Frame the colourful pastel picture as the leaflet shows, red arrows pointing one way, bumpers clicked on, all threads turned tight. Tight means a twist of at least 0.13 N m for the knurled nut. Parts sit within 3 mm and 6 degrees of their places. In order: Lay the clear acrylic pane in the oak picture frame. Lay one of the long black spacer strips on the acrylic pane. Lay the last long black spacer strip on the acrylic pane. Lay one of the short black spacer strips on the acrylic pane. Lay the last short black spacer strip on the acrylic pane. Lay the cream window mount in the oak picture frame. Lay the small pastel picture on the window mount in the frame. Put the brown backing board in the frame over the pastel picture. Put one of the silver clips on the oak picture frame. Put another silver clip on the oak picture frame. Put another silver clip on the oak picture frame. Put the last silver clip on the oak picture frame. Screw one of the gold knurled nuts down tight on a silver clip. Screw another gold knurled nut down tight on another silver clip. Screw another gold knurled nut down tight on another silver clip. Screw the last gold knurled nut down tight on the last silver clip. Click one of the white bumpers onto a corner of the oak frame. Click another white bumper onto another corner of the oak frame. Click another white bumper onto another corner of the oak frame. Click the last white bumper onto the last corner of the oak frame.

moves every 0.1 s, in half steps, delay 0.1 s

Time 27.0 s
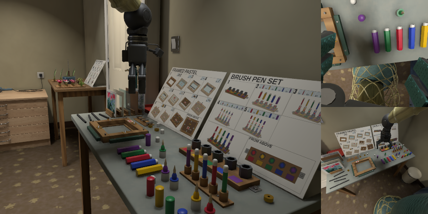C512 R483530448500600500505500400112e415406374

hold
B500500504
B500500513
B500500526
R499500504 B500500539
B500500550
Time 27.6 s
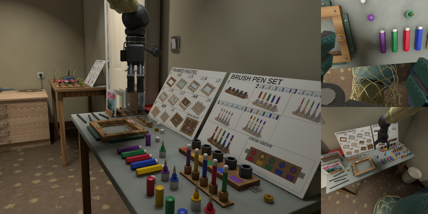C512 R479530459500600501513501401112e416406380

R498500502 B500500559
B500500566
B500500571
R498500502 B500500574
B500500574
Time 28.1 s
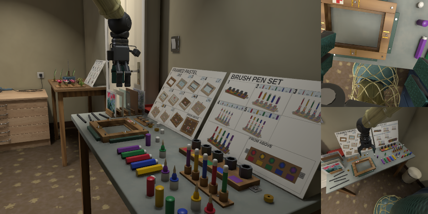C512 R457530494500600500537500407112e417406402

B500500571
B500500565
B500500558
B500500549
R502500498 B500500538
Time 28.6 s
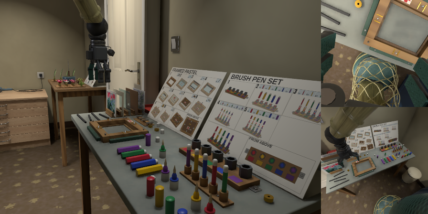C512 R430530521500600500558500419112e412406422

B500500526
R502498498 B500500513
R504498497
hold
hold
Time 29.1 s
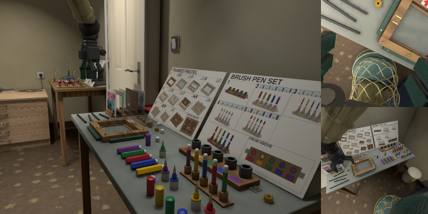C512 R424530525500600501562500422112e411406425

hold
R509498509500490500460
R523498521500478500460
R545498540500460500460
R561496555500440500500
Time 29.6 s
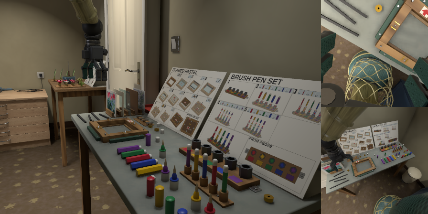C512 R430529530500600500575500434112e419409427

R578494569500424500500
R587492579502416500460
R590492583502414500482
R590494581502412500500
R582494572502420500500e571586539
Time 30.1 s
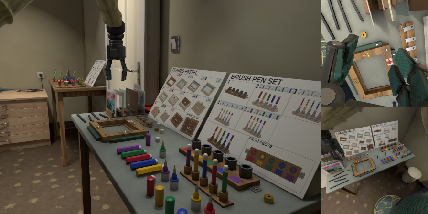C512 R453527550499600500600501508060e445430437

R570494562502432498500e550576537
R548496545502452498500
R525498528502472500500
R508498513502486500500
hold
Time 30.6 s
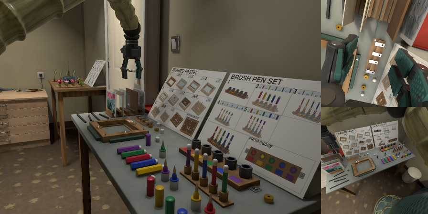C512 R466527561499600500589501546060e453444444

hold
hold
hold
R492510511500500498461
R484524527
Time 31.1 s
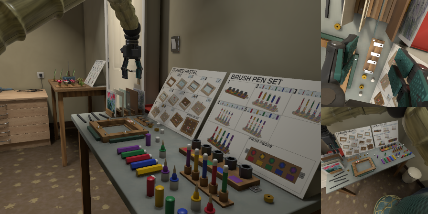C512 R465527561500600500589500546060e452444445

R473546545
R470562551
R476566538
R489562518
R495550505
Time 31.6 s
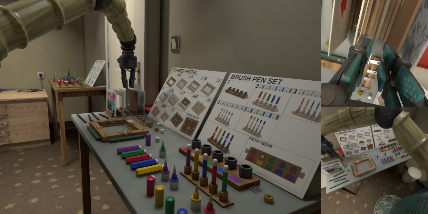C512 R459543572501600500589500546021e448454456

R498540500
R498520500e510512500
Re510508498
hold
R500500500
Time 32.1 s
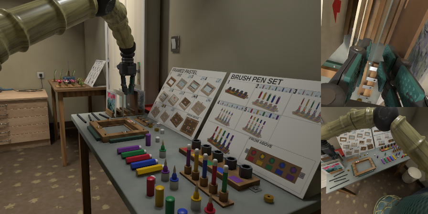C512 R459548572501600500589499546021e449457456

R500500500500500502478
R500500500
hold
hold
hold
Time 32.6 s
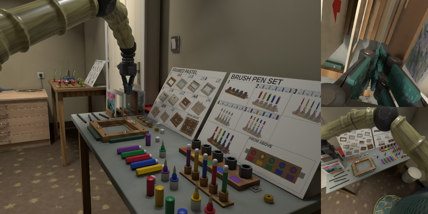C512 R459548572500600500589500546001e450457456

hold
R500482500
R500462500
R501444494
R507440483
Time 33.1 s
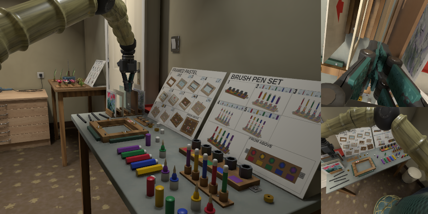C512 R459541571500600500589500546001e449454455

R526456449
R547480416
R558492396500500500500
R558494392e554454406
R558494390e554460404
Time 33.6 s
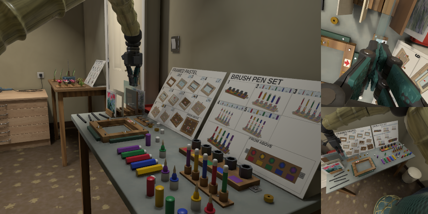C512 R471535549500600501589499546001e459440435

R554496390e542460406
R527500388503500491500e519446404
R494506387507500483500
R459508393512500476500
R437512399514502472500
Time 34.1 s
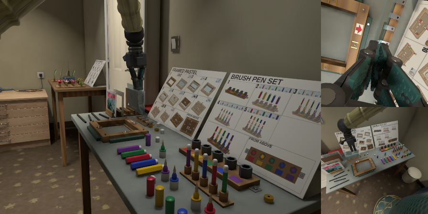C512 R474536519512599507588486546001e459422409

R430516402513502470500e384398458
R428516404513500470500e377412467
R433512407513500470500e373426478
R440512416512500474500e351436495
R454510440509500482500e366456509
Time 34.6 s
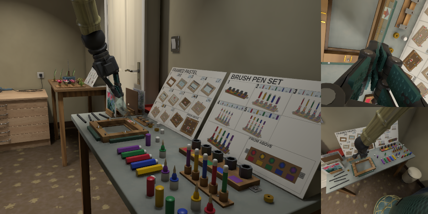C512 R455540493539589521579455541001e423399402

R472506462504500489500
R489502483501500496500
hold
R500500500
hold
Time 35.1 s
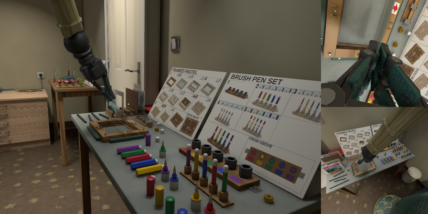C512 R451541488544587523577450540001e410395404

hold
hold
R509506503502500500500
R521514503
R535524505504498501500
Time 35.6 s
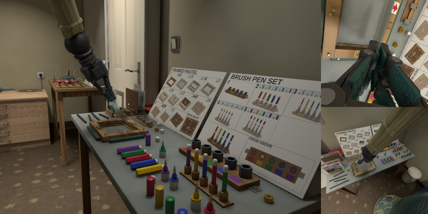C512 R453543489544587524577450540001e410396405

R543528503507496503500
R537524502
R527516502504498501500e505508519
R514508498e511504506
R507506495e516504498
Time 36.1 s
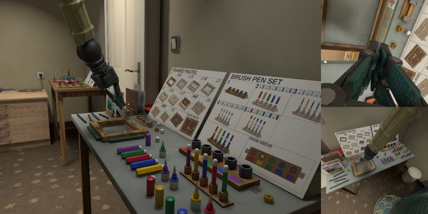C512 R462548489541587528577450540001e413398410

R502506500497502496500e520506499
R497508507493504497500e521510507
R495514509493504497500e509510519
R495520509
R499516506
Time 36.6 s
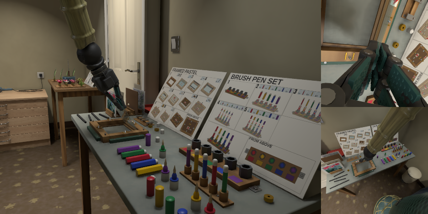C512 R461552490544587524577450540001e416401414

R502508502500500500519
hold
hold
hold
R498502500
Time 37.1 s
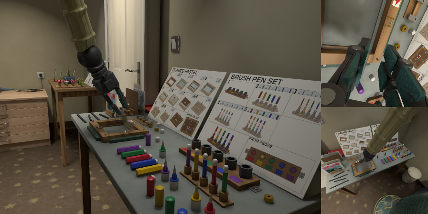C512 R462553490544587524577450540025e416402415

R491510495
R482516491e507504505
R474520488e526506498
R473524484e513506504
R473526484e498508514
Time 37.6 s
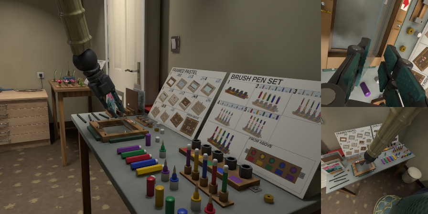C512 R457558488544587524577450540025e417403417

R472526486e518510509
R476530488e545518503
R484534488e542520510
R489534492e527520520
R489530498e520518521
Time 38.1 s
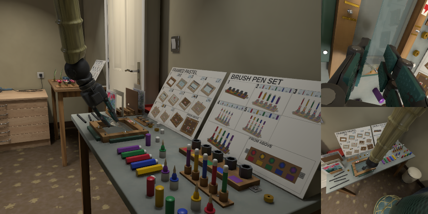C512 R451566485544587524577450540025e425407420

R494520499e513514516
R495512497e507508509
R495504497e503504504
R491500497e498500500
R491498495e496498499
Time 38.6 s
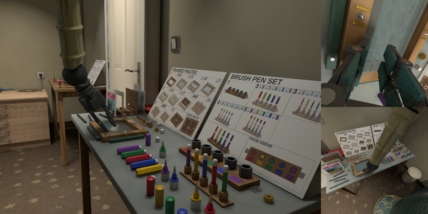C512 R449569484544587524577450540025e426409422

R491498493e495498497
Re498498498
hold
hold
hold
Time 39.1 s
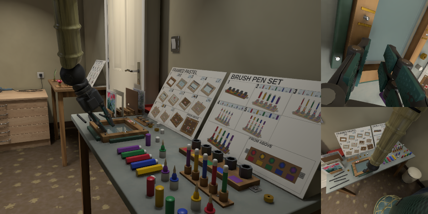C512 R448569483544587524577450540025e426409422

R496484503
R492470511498500500500e481484481
R471470537495500509500e521496477
R454476566491498518521e550514486
R443486586487498522500e564532506
